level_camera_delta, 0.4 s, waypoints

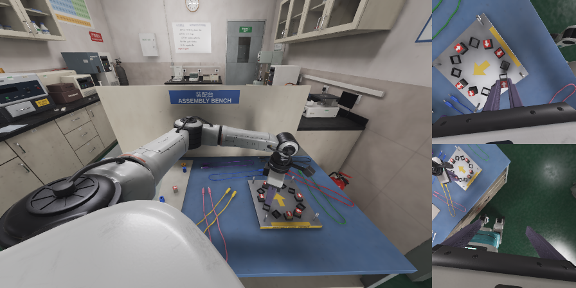R 310 49 -65, 0 100 0, 59 0 -81, 128. L 214 494 375, 0 100 0, -49 0 -87, 19. Base. Head 54 32. Camera 574, 0 53 85, 100 0 0

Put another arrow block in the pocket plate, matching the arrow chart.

R500500500 L500508500500500499481 B500500500
